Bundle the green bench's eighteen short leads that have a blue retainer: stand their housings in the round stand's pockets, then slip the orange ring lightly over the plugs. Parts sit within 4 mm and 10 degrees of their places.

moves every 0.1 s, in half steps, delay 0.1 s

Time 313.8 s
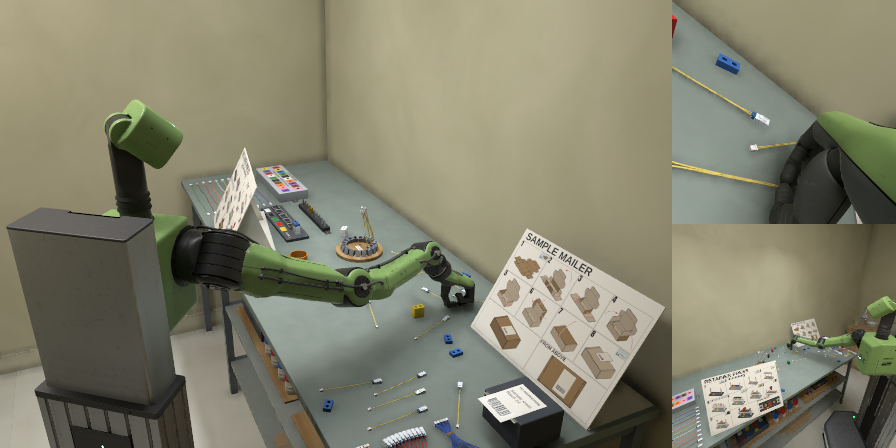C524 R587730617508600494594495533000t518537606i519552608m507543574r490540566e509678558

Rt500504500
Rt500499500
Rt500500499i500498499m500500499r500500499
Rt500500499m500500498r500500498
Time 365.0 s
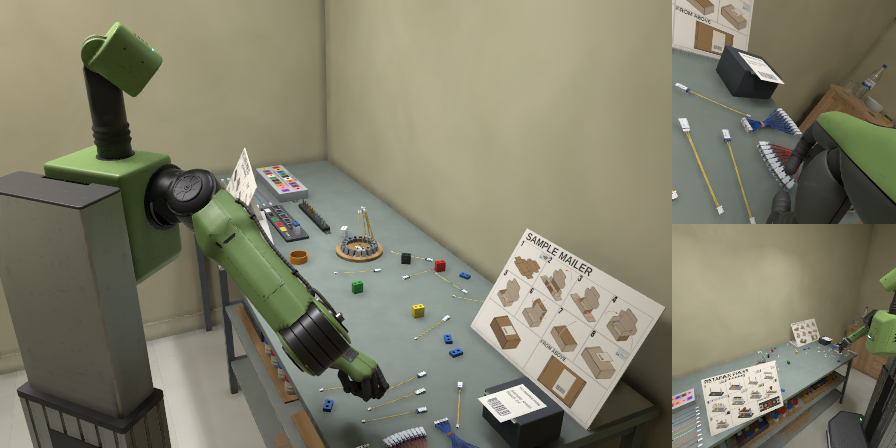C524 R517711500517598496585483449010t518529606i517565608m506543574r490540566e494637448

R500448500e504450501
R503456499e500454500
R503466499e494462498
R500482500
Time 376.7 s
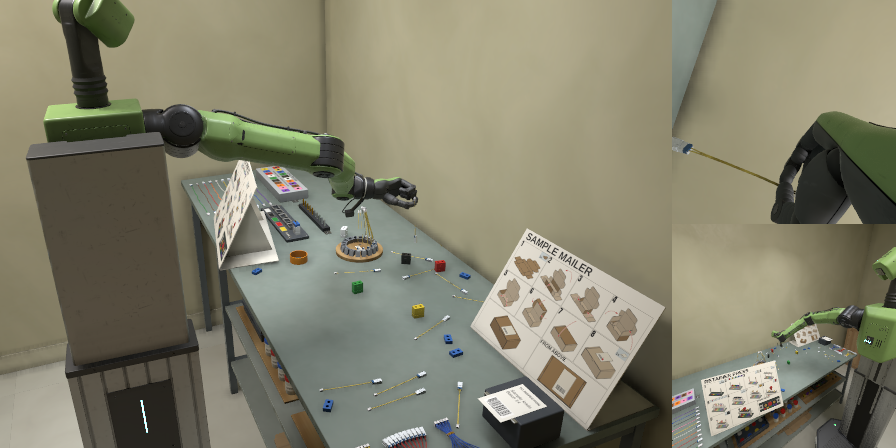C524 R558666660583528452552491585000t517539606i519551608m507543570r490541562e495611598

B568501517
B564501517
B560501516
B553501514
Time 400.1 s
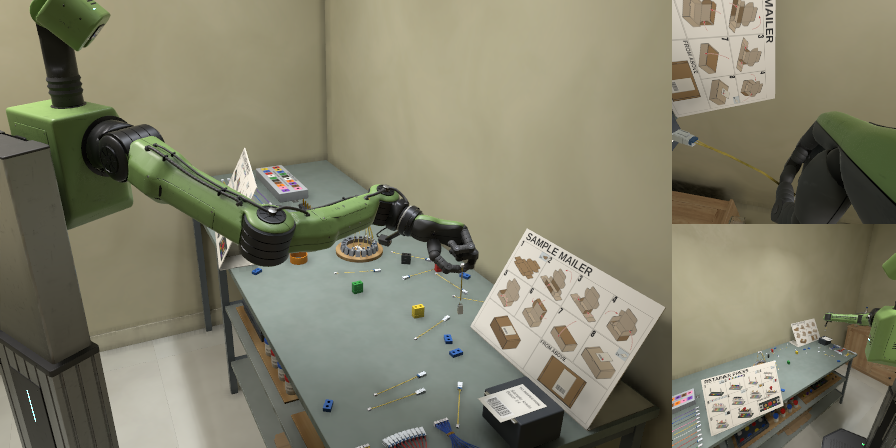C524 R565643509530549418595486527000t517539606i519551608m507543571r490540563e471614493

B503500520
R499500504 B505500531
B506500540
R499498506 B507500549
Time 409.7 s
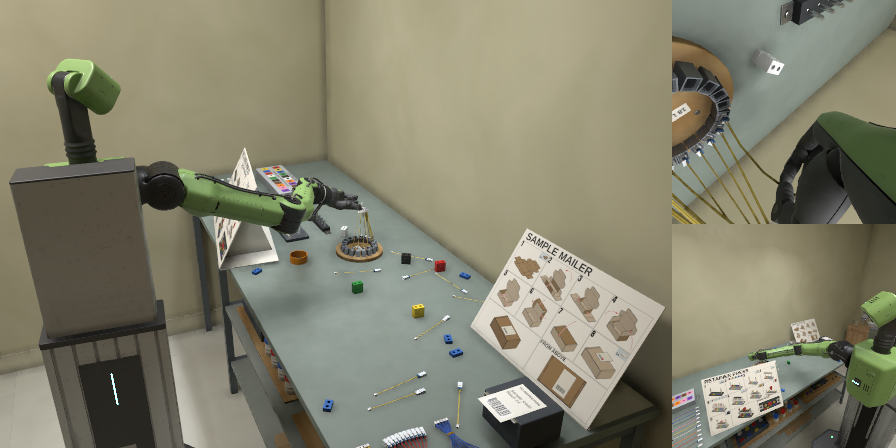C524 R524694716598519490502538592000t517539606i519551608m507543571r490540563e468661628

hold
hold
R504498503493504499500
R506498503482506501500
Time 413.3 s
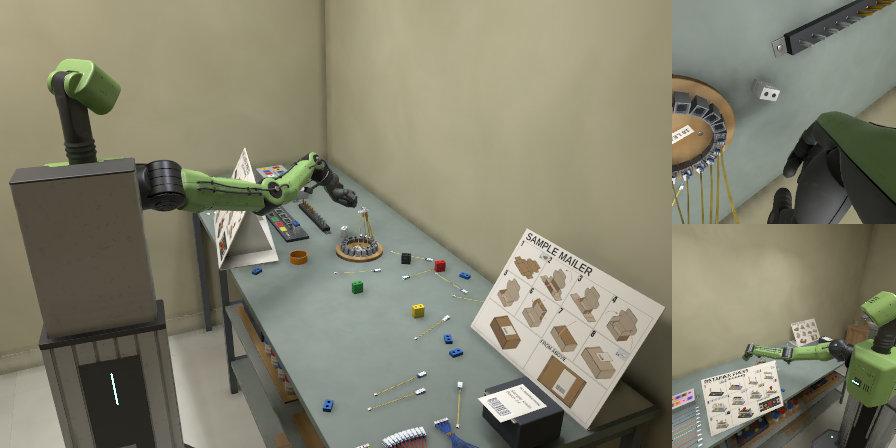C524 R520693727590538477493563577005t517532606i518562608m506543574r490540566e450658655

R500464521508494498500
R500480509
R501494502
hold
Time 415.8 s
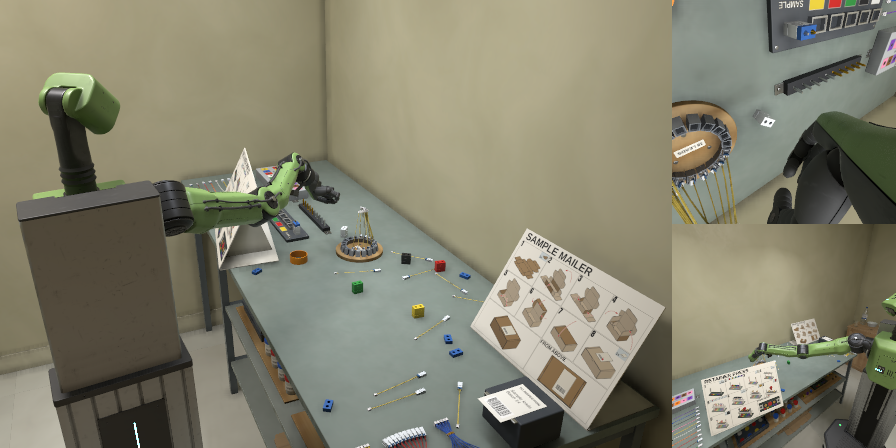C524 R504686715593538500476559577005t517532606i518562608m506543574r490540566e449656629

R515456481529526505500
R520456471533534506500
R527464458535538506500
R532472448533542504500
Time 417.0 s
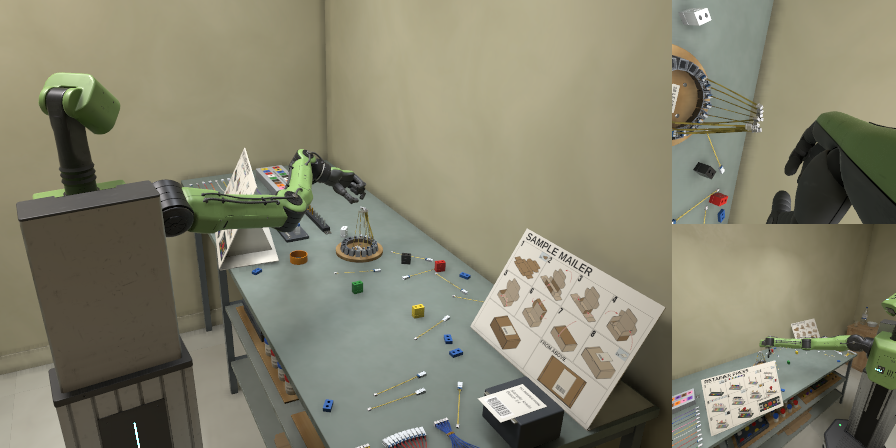C524 R522675685569556454553504585010t517529606i517565608m506543574r490540566e469652614

R532506444526548496500
R529508447526548496500
R525510448528548495500
R522512451528548495500
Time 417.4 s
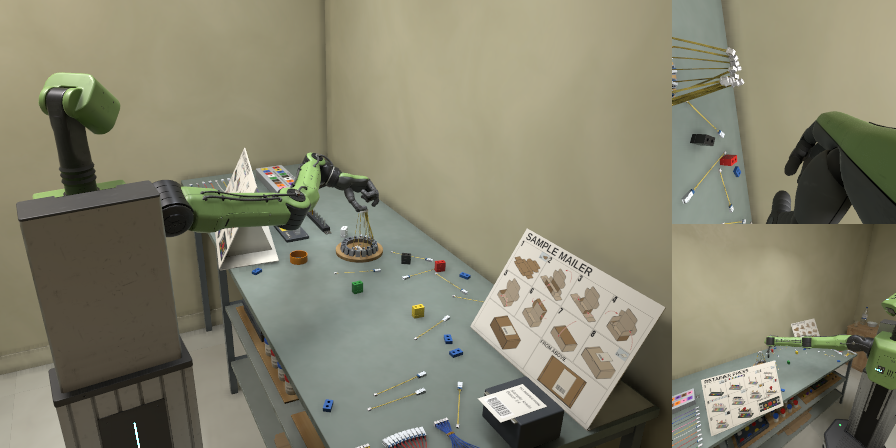C524 R529677672552565444579488560010t517529606i517565608m506543574r490540566e471650612

R519514454529546493500
R516516457529546493500
R513518460529546493500
R507520464529546493500
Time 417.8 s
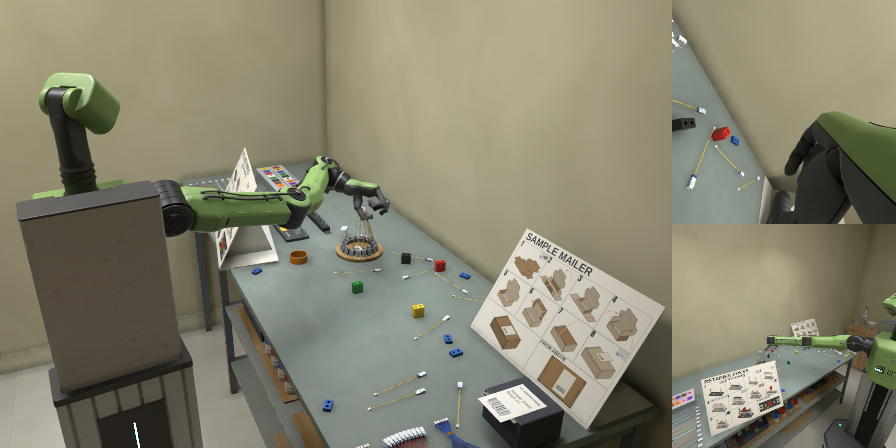C524 R533681662535575444594475525010t517529606i517565608m506543574r490540566e472650612

R502524468529544491500
R499528469529544491500
R493530473529546491500
R489532478530546490500
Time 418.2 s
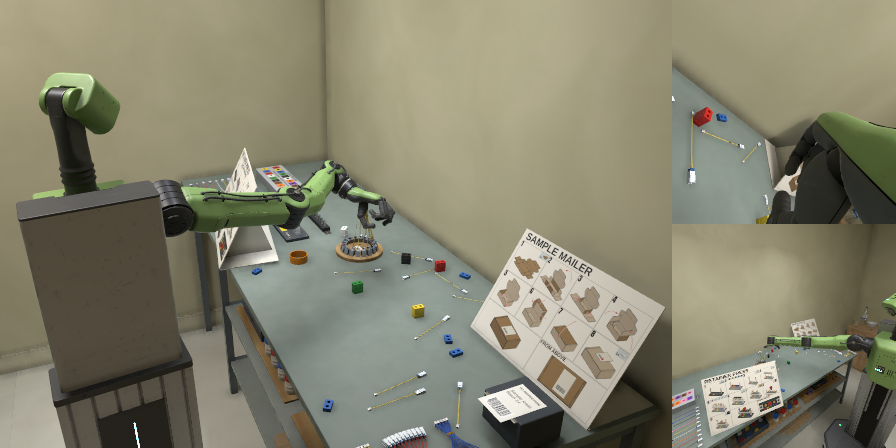C524 R534686656522585452594468487010t517529606i517565608m506543574r490540566e470650613

R484536482530546490500
R477538486529546491500
R470538493527546492500
R463540497526546490500
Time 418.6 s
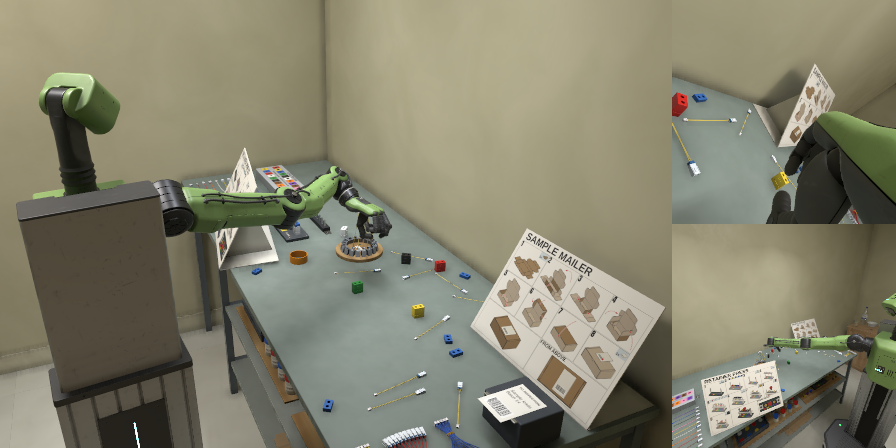C524 R530694652514593466580469449010t517529606i517565608m506543574r490540566e467652616

R453542504526548490500
R445544511526548490500
R437540520525546492500
R431536526523544493500
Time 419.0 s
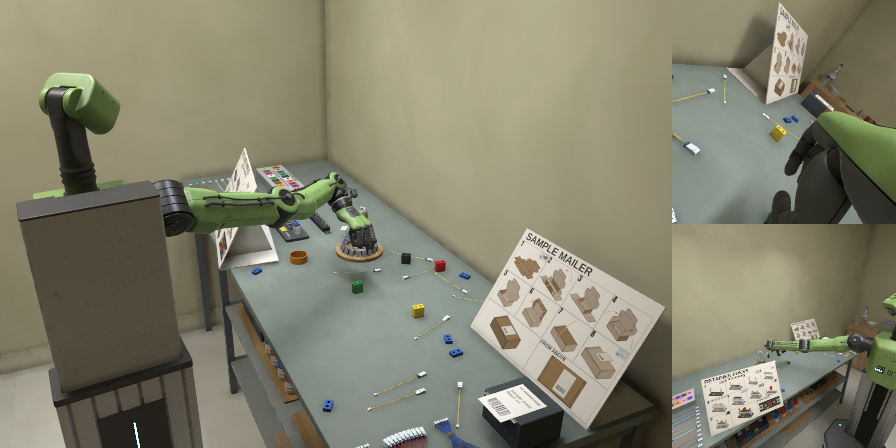C524 R520704654512597481555477420010t517529606i517565608m506543574r490540566e462653621

R433528528518538492500
R445518524515530493500
R469508514510518497500
R489502504
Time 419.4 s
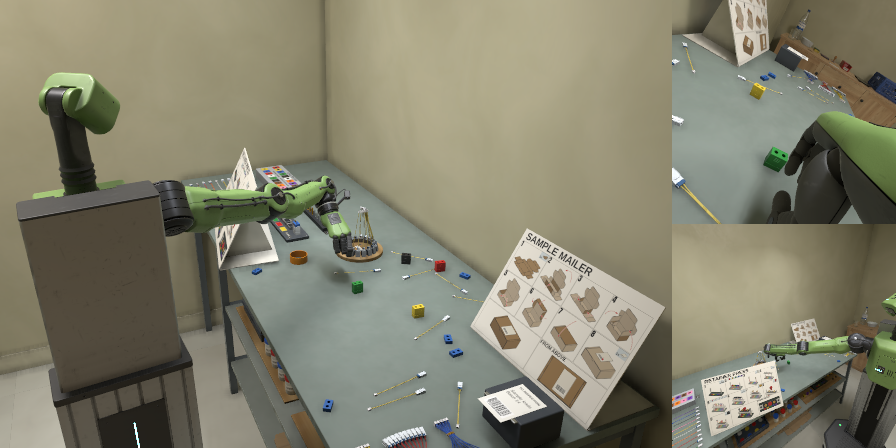C524 R507710660513599491530488405010t517529606i517565608m506543574r490540566e454652627

hold
hold
R497522511506498494500
R495544523513496488500
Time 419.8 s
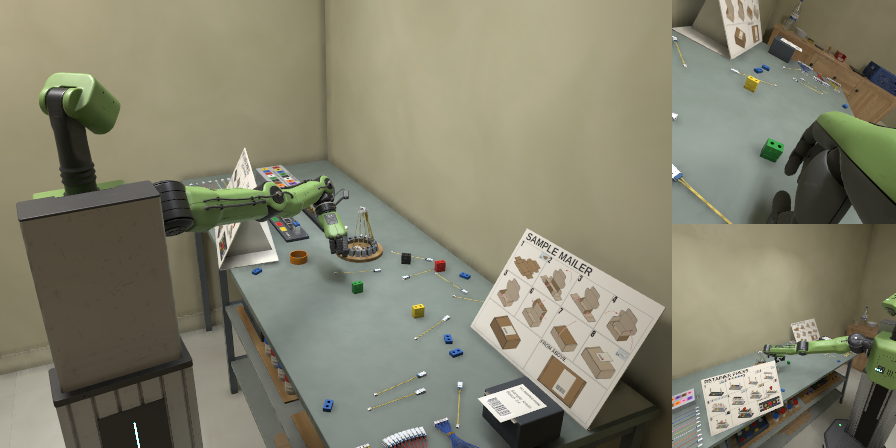C524 R506710660513599492527489404010t517529606i517565608m506543574r490540566e454651627

R491560526513494488500
R493562519511492488500
R495556510508490491500
R499544504505490494500
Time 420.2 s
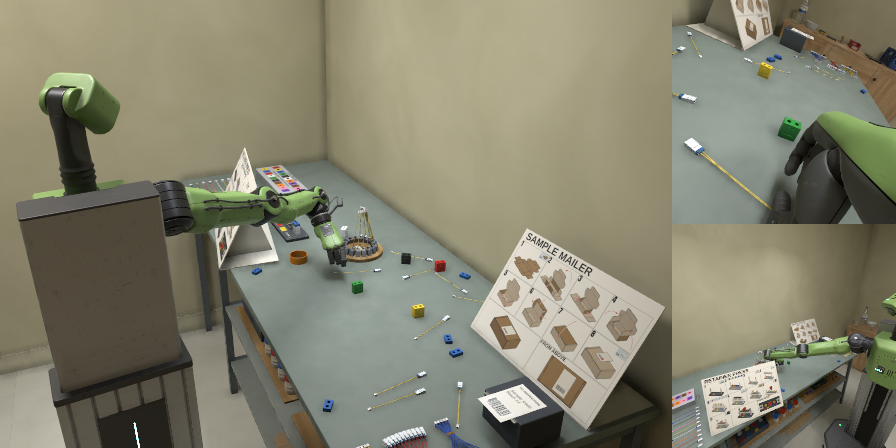C524 R504722665522598501530495405010t517529606i517565608m506543574r490540566e450656628

R501532502501492497500
R500522500502494499500
R500514500500496500500
R500510500500496500500
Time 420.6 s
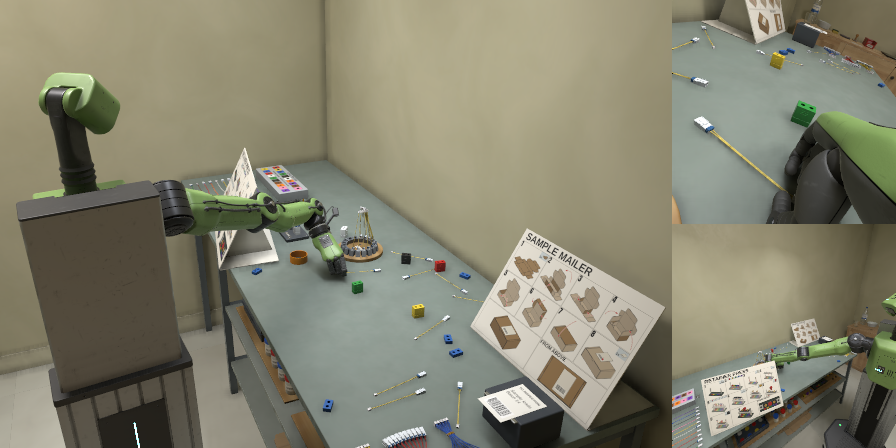C524 R505729666524597505535496407010t517529606i517565608m506543574r490540566e448660628

R500508500
Rt500499501
R499506498
hold
Rt500503502i501496500
R500502500t500504501i501495500
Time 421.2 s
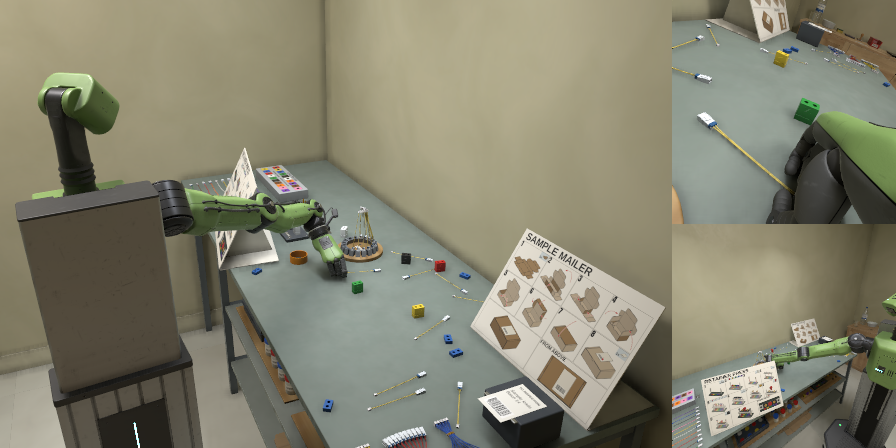C524 R504730666524597506537497407009t518530605i517565608m506543574r490540566e448660627

R502500499
Ri500495500
Rt500502501i500495500
Ri500495500
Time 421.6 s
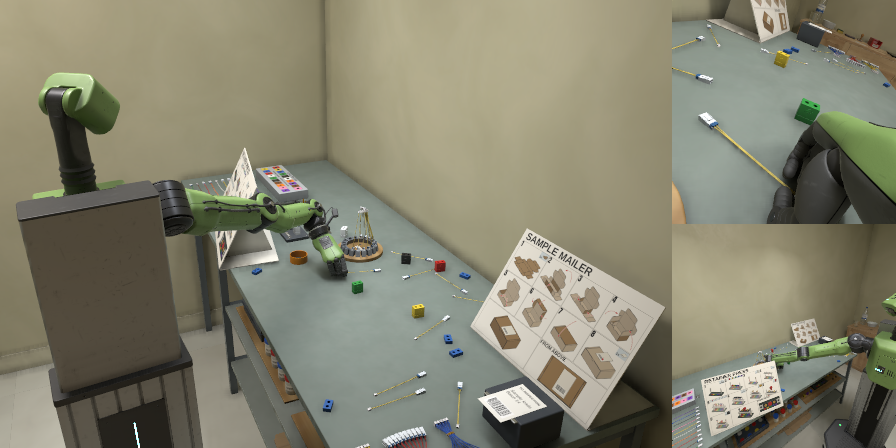C524 R505730666524597506537496407003t518534606i518560608m506543574r490540566e448660627

Rt500502501i501495500
Rt500503500i501495500
Ri501495499
Rt499503500
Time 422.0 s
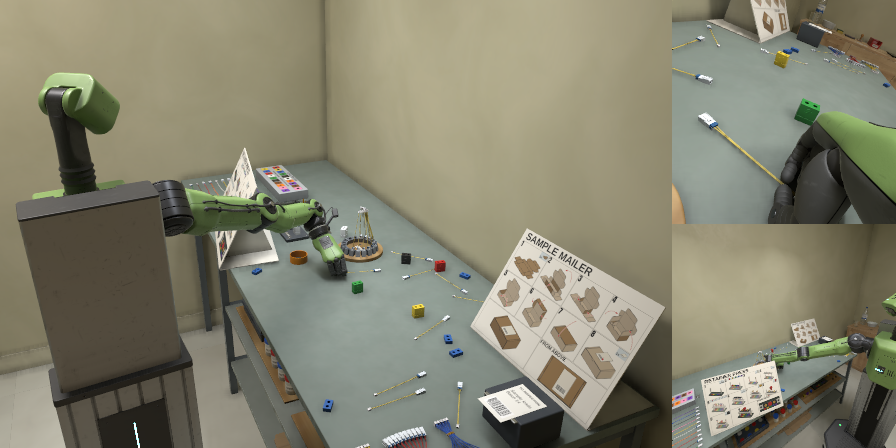C524 R505730666524597506537496407000t518536606i519554608m506543574r490540566e448660627

Rt499503500
Rt500503500
Rt500504500
Rt500504500
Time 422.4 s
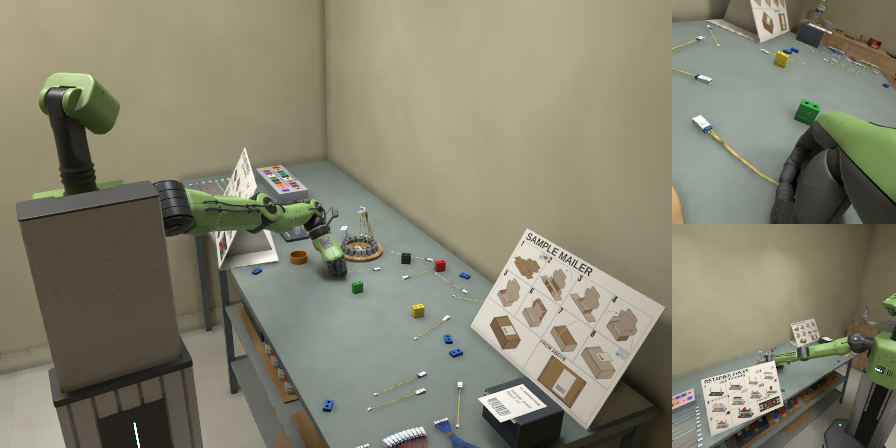C524 R505730666524597506537496407000t518539606i520552608m506543574r490540566e448660627

Rt500500499i500498499m500501499r500500499
Rm500501498r500500498
Rm500500497r500500497
hold
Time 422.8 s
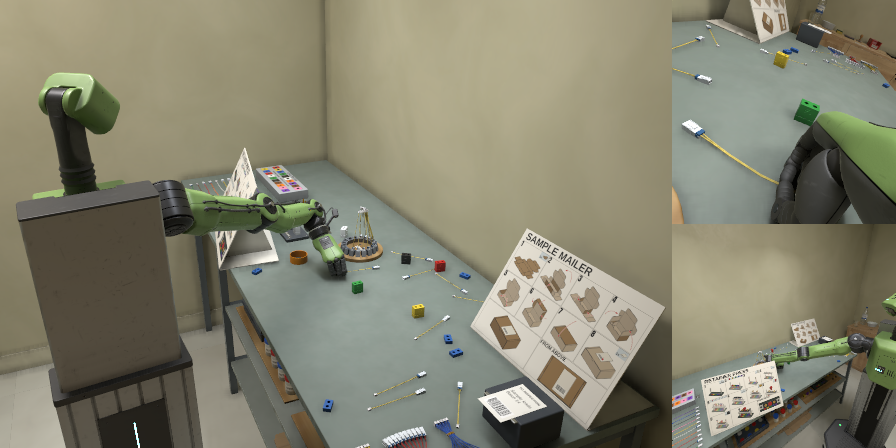C524 R505730666524597505537496407000t518539606i519552608m506544573r490540565e448660627

hold
hold
R498500501
hold
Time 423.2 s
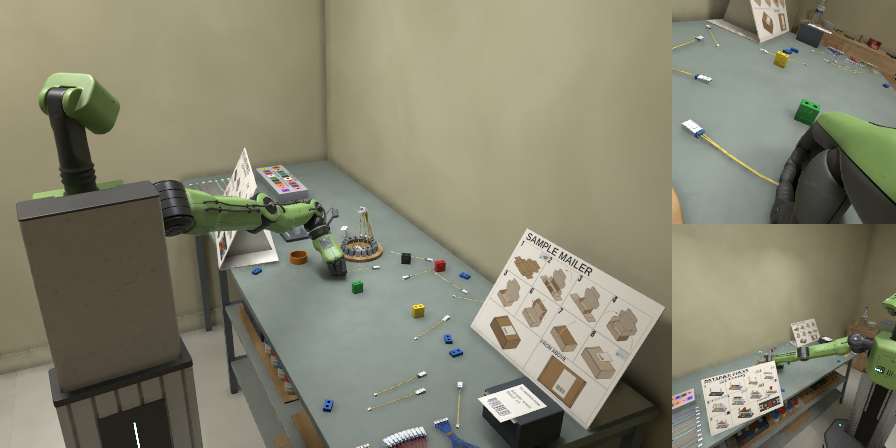C524 R505730666524597505537496407000t518538606i519551607m506543571r490540563e448660627

hold
hold
R500492500500502500500
R500486500500504500500
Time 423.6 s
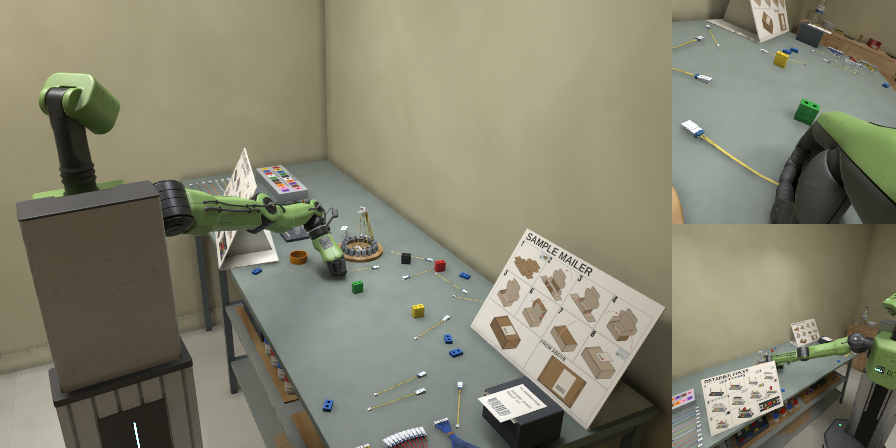C524 R505730666524597505537496407000t518538606i519551607m506543571r490540563e448660627

R501480502500506500500
R500476500501506502500
R500464500499508503500
R500452500499512503500
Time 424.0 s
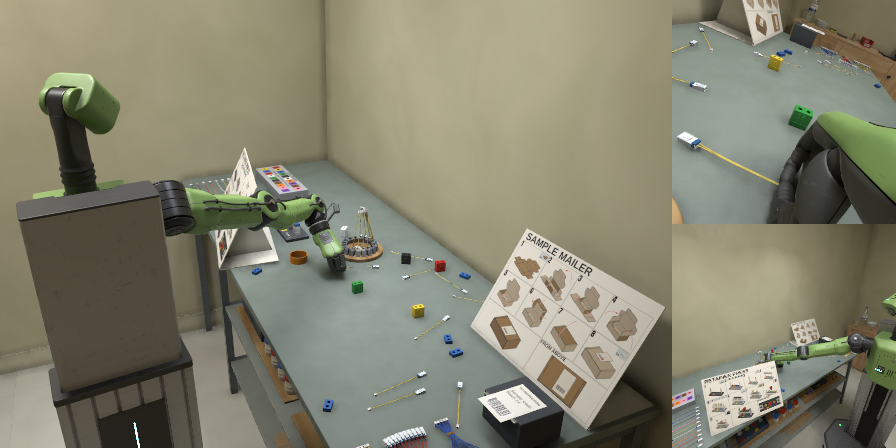C524 R505725666523597504533496406000t518538606i519551607m506543571r490540563e449658628

R500434500499514504500
R504420501500514506500
R526414496500506506500
R554416491502494506500
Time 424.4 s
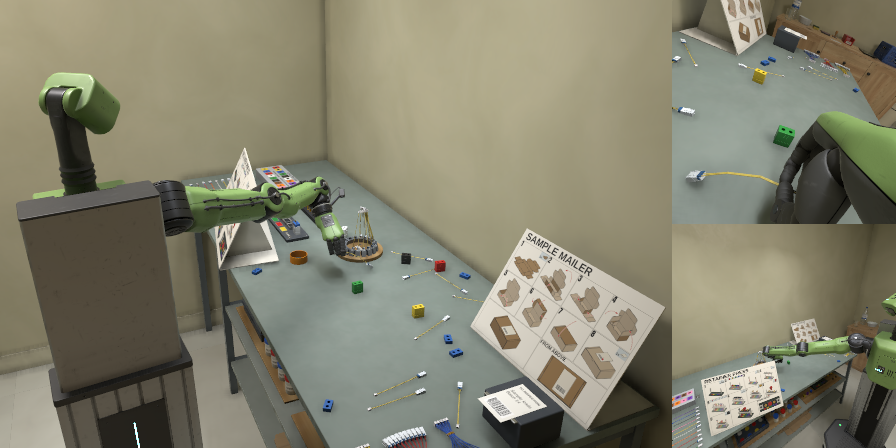C524 R505711666520598502524497403000t518538606i519551607m506543571r490540563e452652628

R583424490503474503500
R601432493500456500500
R599430502498448494500
R589424509497446490500
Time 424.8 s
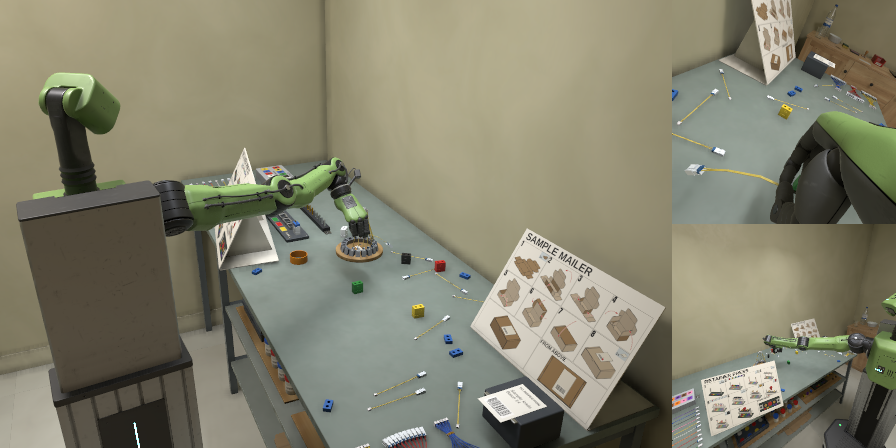C524 R524695665518598506545498411000t518538606i519551607m506543571r490540563e461646624

R573422517493444490500
R557422522491444490500
R544424526488446489500
R534428529486448488500
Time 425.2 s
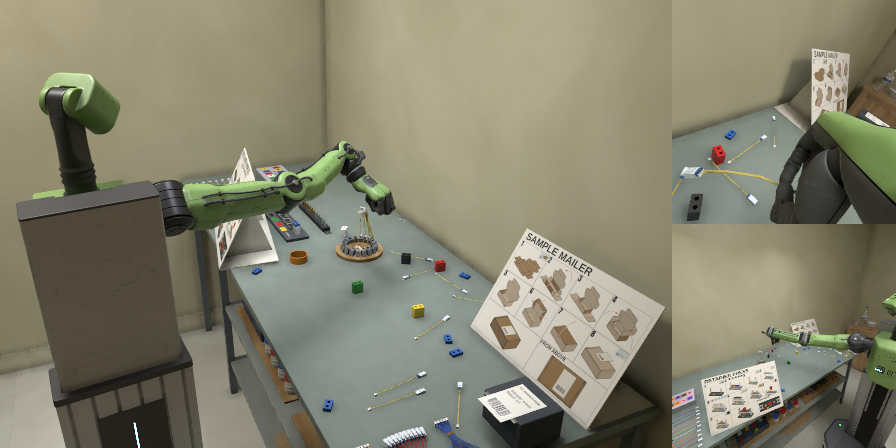C524 R538678669521597509576490436000t518538606i519551607m506543571r490540563e468641618

R524434530483448486500
R515438533481450485500
R507444536478450484500
R499452538476452484500
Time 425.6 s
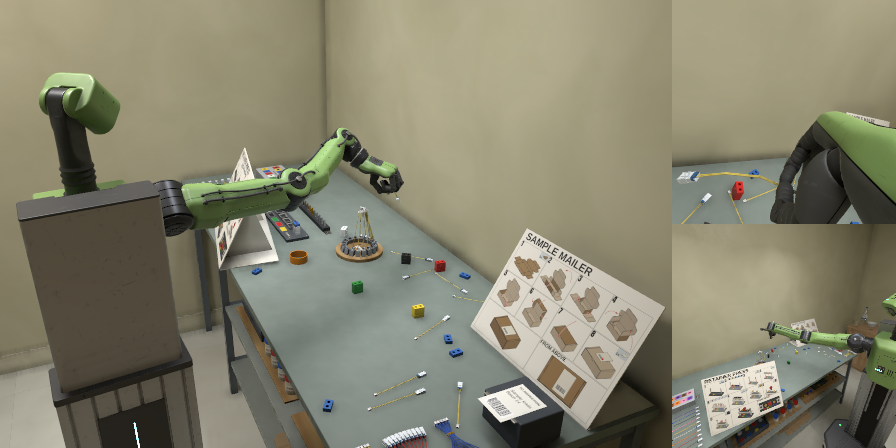C524 R543664675528596505592475471000t518538606i519551607m506543571r490540563e472639615

R491460538474454485500
R486466540474454483500
R480474542472454484500
R476482543472456484500
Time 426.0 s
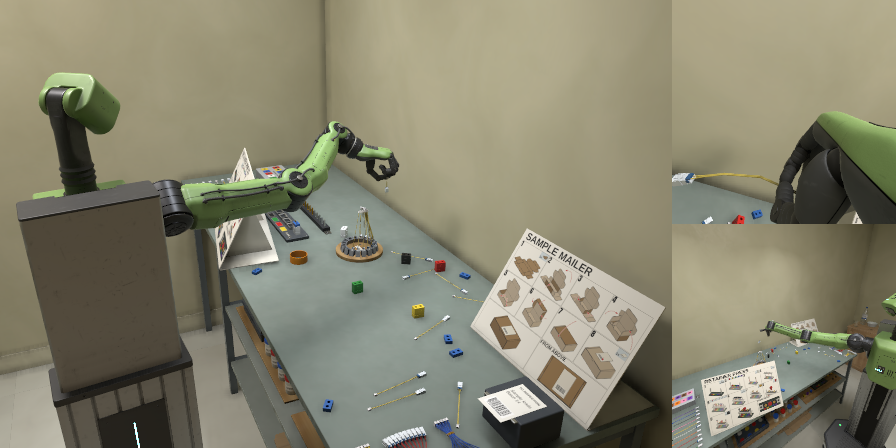C524 R542656683539592498592462510000t518538606i519551607m506543571r490540563e473638614

R470492543471456482500
R466500544469458482500
R460508544469458482500
R456516546469458481500
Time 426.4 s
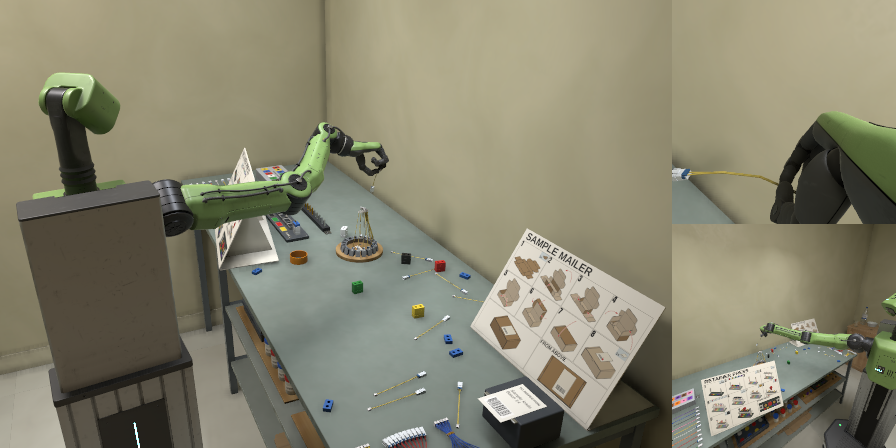C524 R535654692552585492577458547000t518538606i519551607m506543571r490540563e472640614

R452526547467458481500
R451532545467458483500
R444542543467460483500
R441552540467460481500
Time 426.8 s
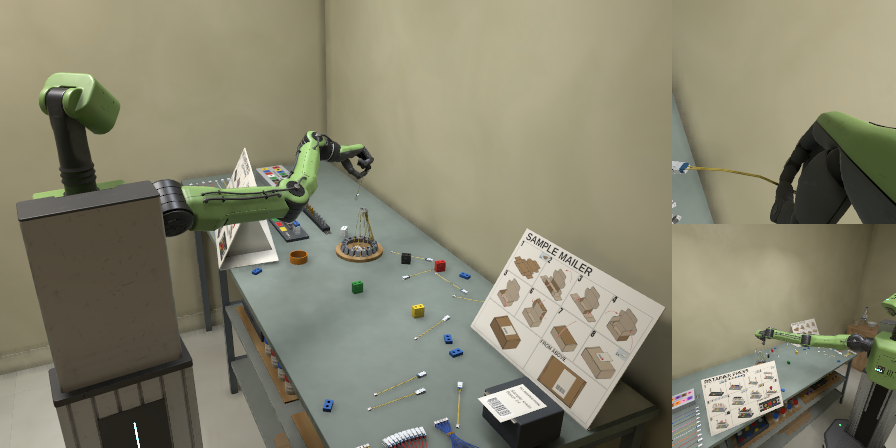C524 R526660701566575491552464577000t518538606i519551607m506543571r490540563e470646615

R439562538469460483500
R438564535470462484500
R443560526475466487500
R454550521480474490500
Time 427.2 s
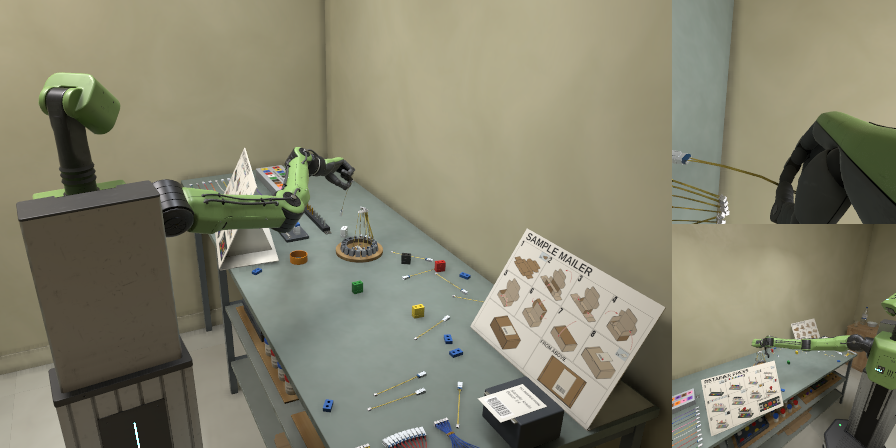C524 R513672709577564495523479595000t518538606i519551607m506543571r490540563e467654615

R474530510488486495500
hold
hold
R500500500
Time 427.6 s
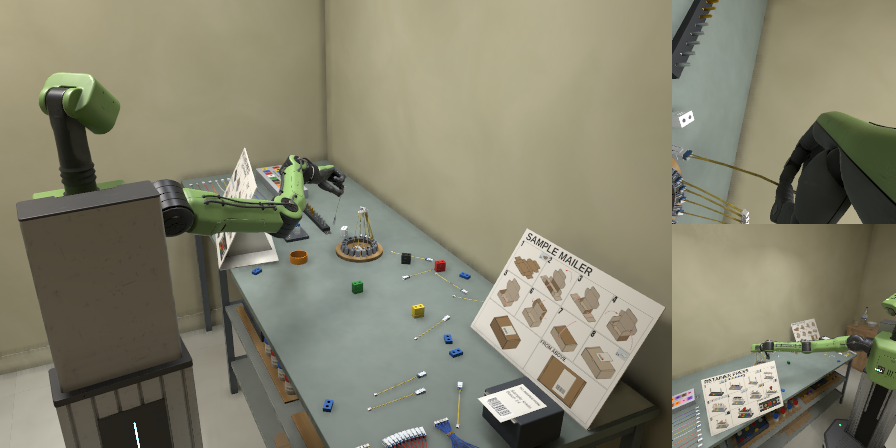C524 R509678711579561498514486598000t518538606i519551607m506543571r490540563e465658615

R501500502500498500500
R504502505501496497500
R509506510501492496500
R518512517499484490500
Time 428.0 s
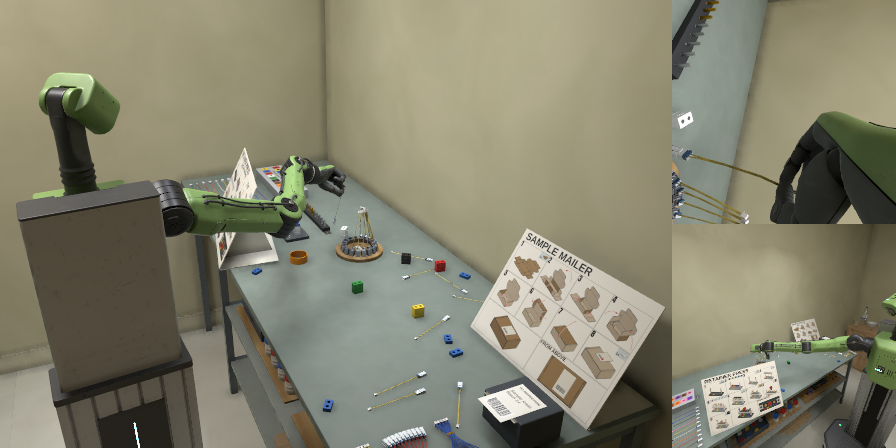C524 R509678712580560500512485598000t518538606i519551607m506543571r490540563e465658615

R525518526500476485500
R530522528498468482500
R531524526499466477500
R526524517497468478500
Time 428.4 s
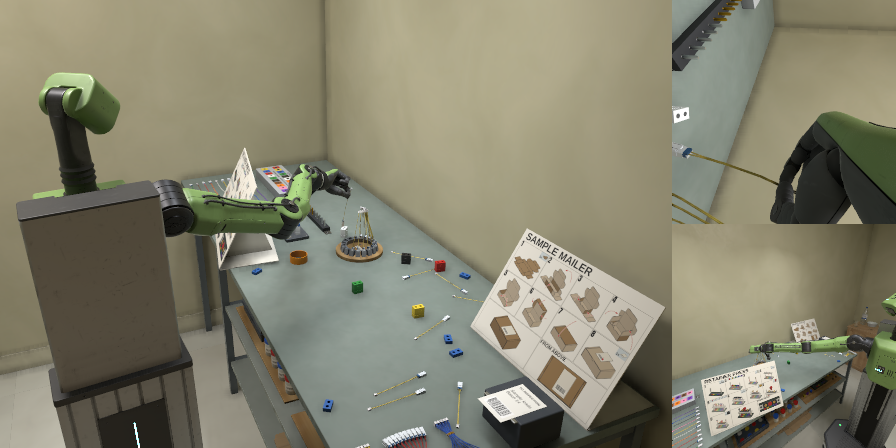C524 R515682718585551515491486599000t518538606i519551607m506543571r490540563e465658615

R521522508498474482500
R515520500498482486500
R511518494495490491500
R506516492496494493500
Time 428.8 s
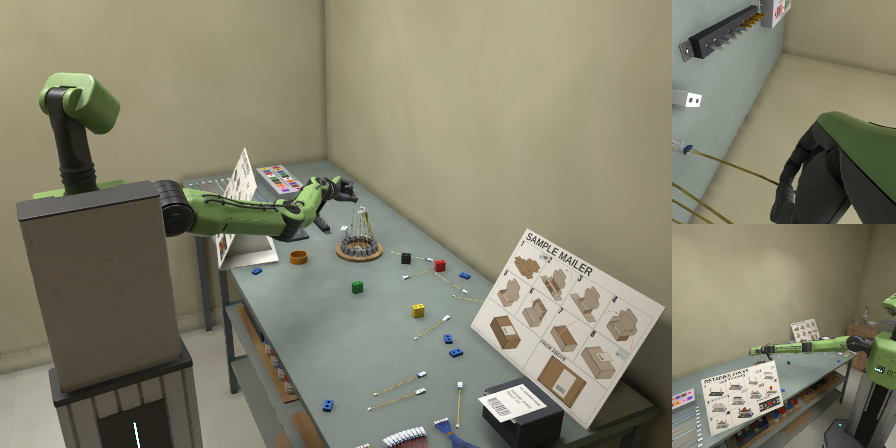C524 R519686719587540528473491596000t518538606i519551607m506543571r490540563e467659612

R501512491496498495500
R502506493
R501502496
R499502498500500500500
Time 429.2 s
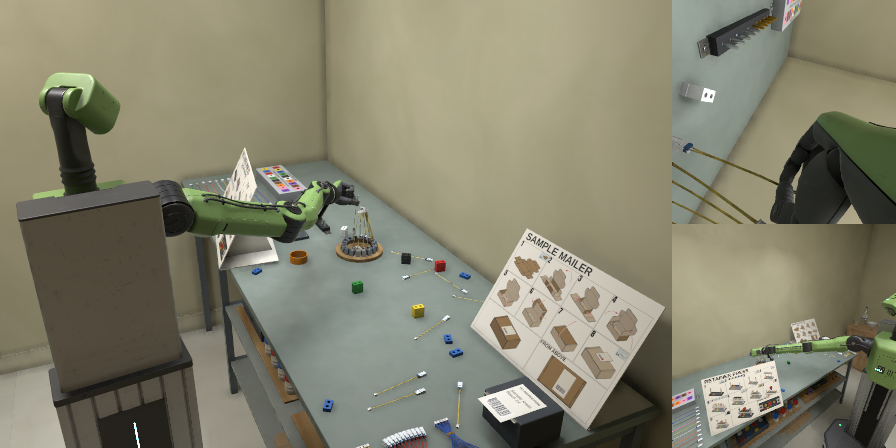C524 R520688718588539529472494596000t518538606i519551607m506543571r490540563e468659611

hold
hold
R504502499
R509504495503498501500
R509504495503498503500
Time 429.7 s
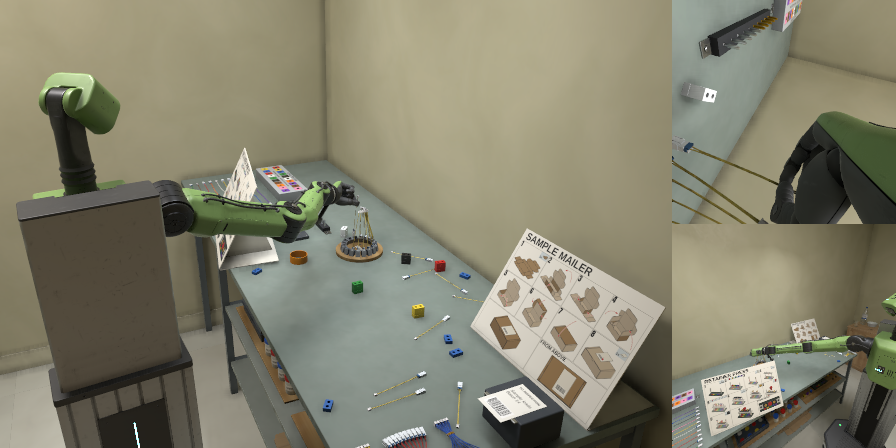C524 R520688718588539529471494596000t518538606i519551607m506543571r490540563e468659611

R508502498
R504504501
R501508502
R499508503
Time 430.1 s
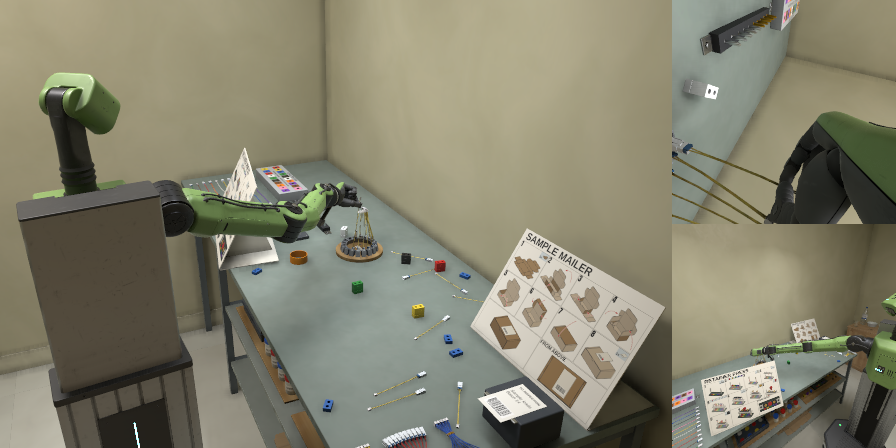C524 R522690717587539530471492595000t518538606i519551607m506543571r490540563e468659611

R498508501
R495506491495500497500
R493506483489502493500
R491504486483502485500
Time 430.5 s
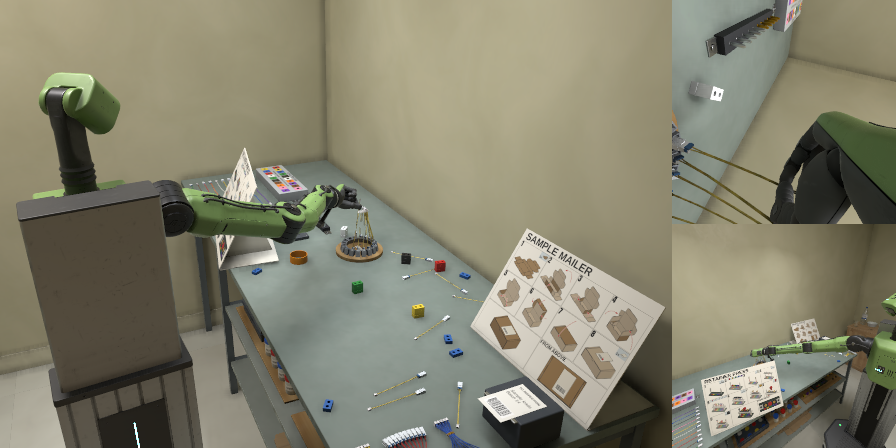C524 R522691717587539530471494595000t518538606i519551607m506543571r490540563e468660610

R488506495476502478500
R489510504470502478500
R492510507467504481500
R497508509466504486500
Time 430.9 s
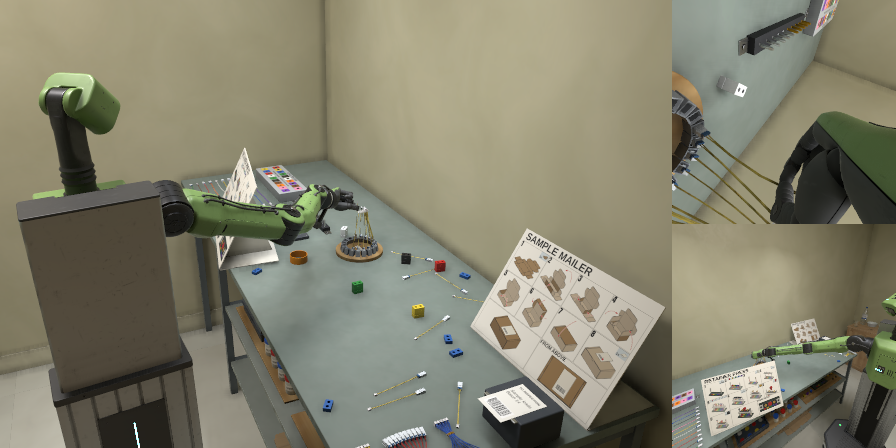C524 R520693715592531522473513595000t518538606i519551607m506543571r490540563e466662612

R499506511464502493500
R499506511465500496500
R496506508470496499500
R495504504477494499500
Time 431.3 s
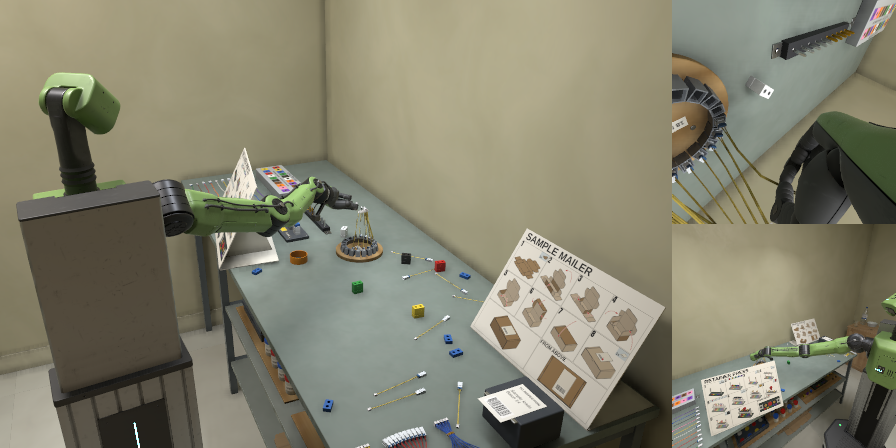C524 R520694717595529514476536590000t518538606i519551607m506543571r490540563e455659623

R496502501482492497500
R498502501491494497500
hold
R500500500
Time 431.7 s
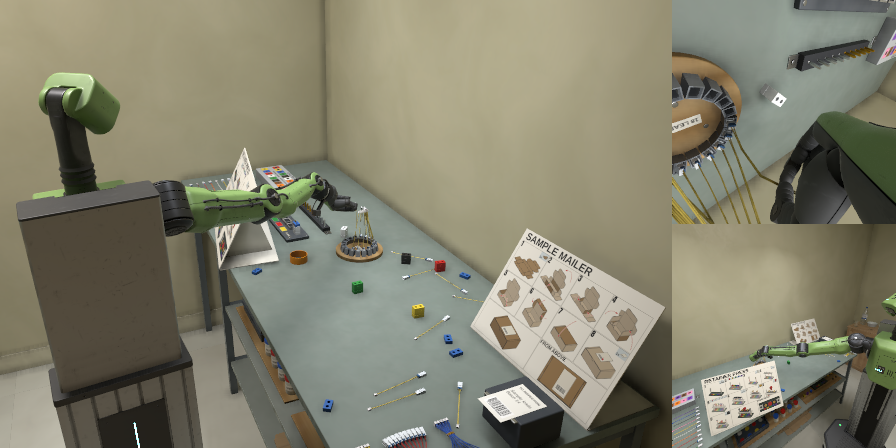C524 R519695718595530514472551582000t518538606i519551607m506543571r490540563e451654628

hold
Rm500500499
Ri500499500m500500499
Rt500499500i500501500m500500501
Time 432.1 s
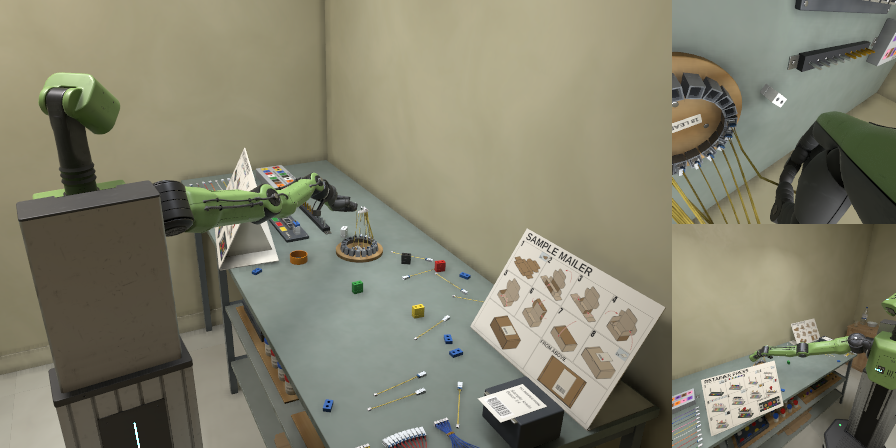C524 R519695718595530514472551582000t518538606i519551607m506543571r490540563e451654628

Rt500498500i500502500m500500501
Rt500496500i500504500
Rt500492501i499510500m500500501r500500501
Rt500496500m500500502r500500502
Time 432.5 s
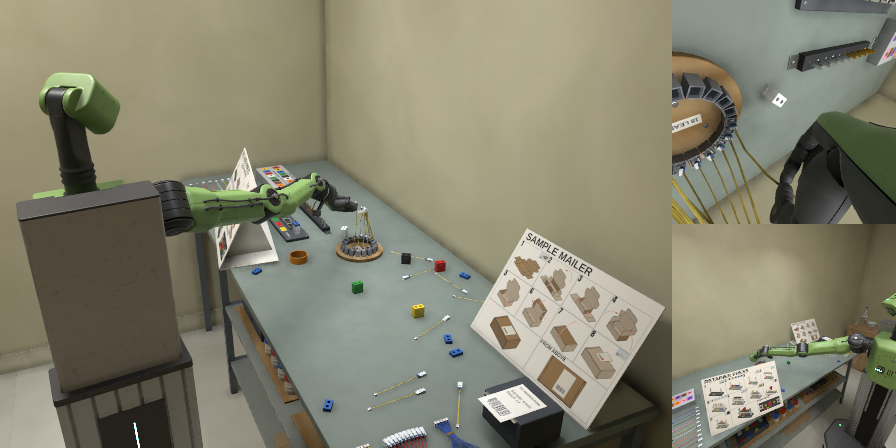C524 R519695718595530514472551582000t518536606i519553607m506543571r490540563e451654628

Ri499507500
Rm500500502r500500502
hold
R497500499
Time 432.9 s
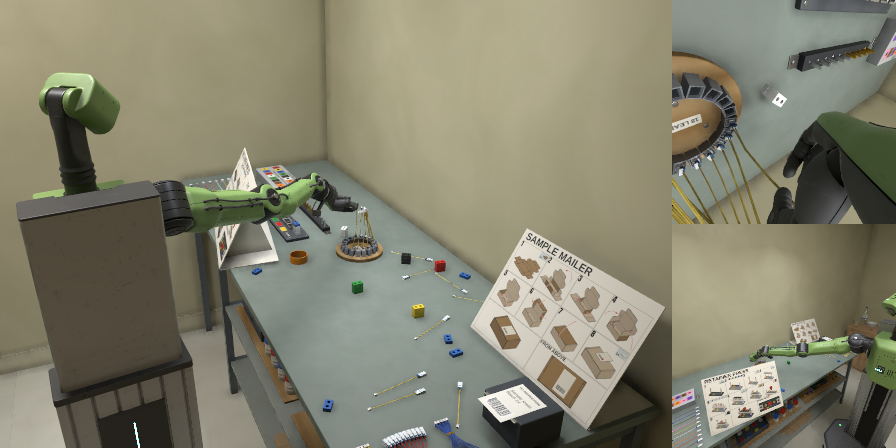C524 R519695718595530514472551582005t518532606i518562608m506543573r490540565e451654628

R487498498495502504500t500499501
R474498498492504507500
R468498498490506507500
R467498494490506507500
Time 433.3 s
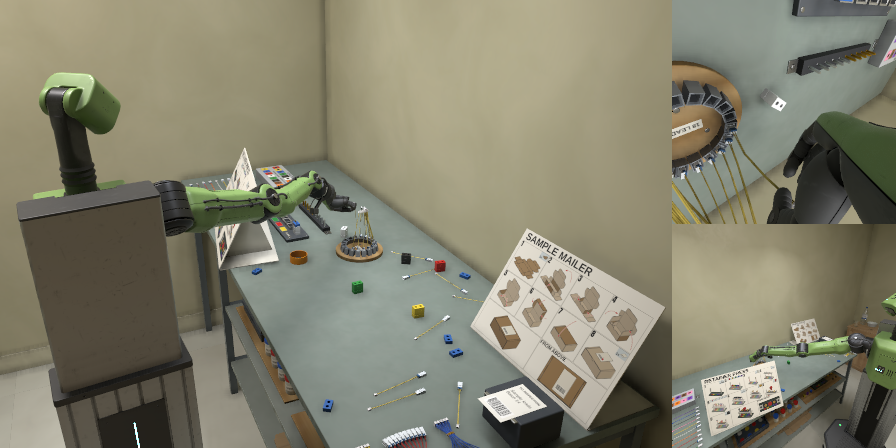C524 R517695718594532511473553581006t518532606i518562608m506543574r490540566e450654629

R462488493488508508500
R456478493488508508500
R456454495492510509500
R463432497501512508500
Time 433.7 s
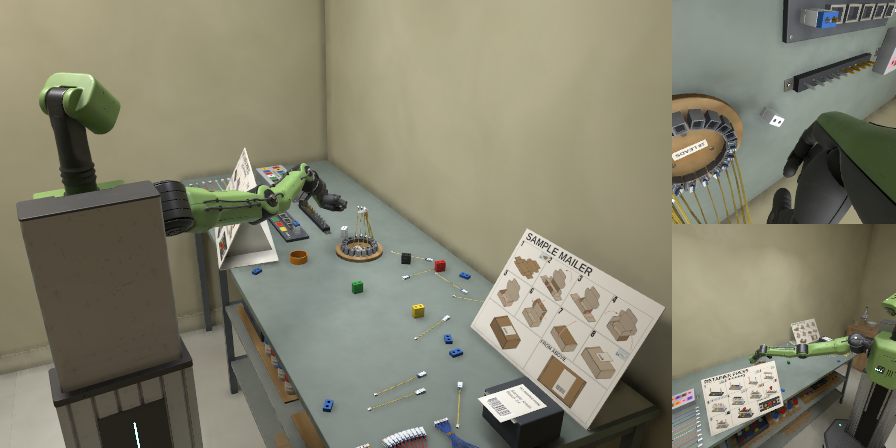C524 R510694717593537504473557578006t518532607i518562608m506543574r490540566e448655629

R479406500512516511500
R494394502522522516500
R504402499526522515500
R506422498523518512500
